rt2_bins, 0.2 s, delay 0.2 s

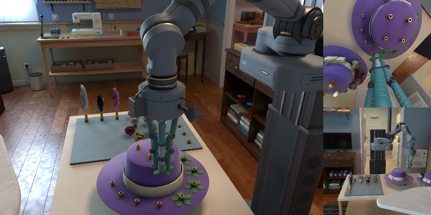R 533 303 949, 0 -1 -100, -23 -97 1, 17. Camera 652 831 1336, -20 -89 -41, -98 22 0

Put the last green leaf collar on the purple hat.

0 130 131 107 128 128 128 240
